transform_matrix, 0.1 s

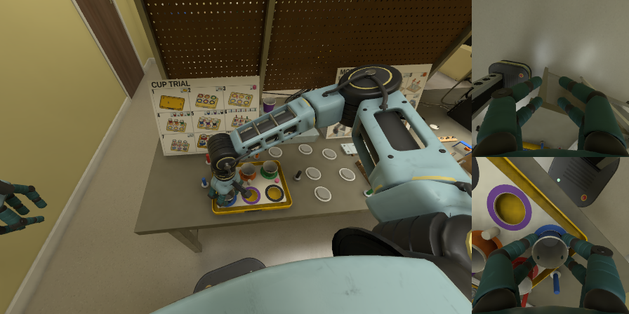R 360 -68 56, 0 0 -100, -50 86 0, 33, tips 19 -25 131, 19 24 131, -19 25 131, -19 -26 130. L 409 421 161, 0 0 -100, 98 17 0, 24, tips 19 20 131, 19 -20 131, -19 -20 131, -19 20 131. Base. Head -18 52. Camera 124 -22 566, 58 -19 -79, -31 -95 0
right matrix: -0.865 -0.502 -0.002 0.360 -0.502 0.865 0.001 -0.068 0.001 0.002 -1.000 0.056; gripper: 0.033; thumb: 0.019 -0.025 0.131; index: 0.019 0.024 0.131; middle: -0.019 0.025 0.131; ring: -0.019 -0.026 0.130
left matrix: -0.174 0.985 0.001 0.409 0.985 0.174 0.000 0.421 0.000 0.001 -1.000 0.161; gripper: 0.024; thumb: 0.019 0.020 0.131; index: 0.019 -0.020 0.131; middle: -0.019 -0.020 0.131; ring: -0.019 0.020 0.131
base: 0.000 0.000 0.000
head: -0.316 0.909

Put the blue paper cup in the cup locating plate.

right matrix: -0.865 -0.502 -0.002 0.359 -0.502 0.865 0.001 -0.067 0.001 0.002 -1.000 0.062; gripper: 0.041; thumb: 0.019 -0.030 0.131; index: 0.019 0.029 0.131; middle: -0.019 0.030 0.131; ring: -0.019 -0.031 0.130
left matrix: -0.174 0.985 0.002 0.409 0.985 0.174 0.000 0.421 0.000 0.002 -1.000 0.161
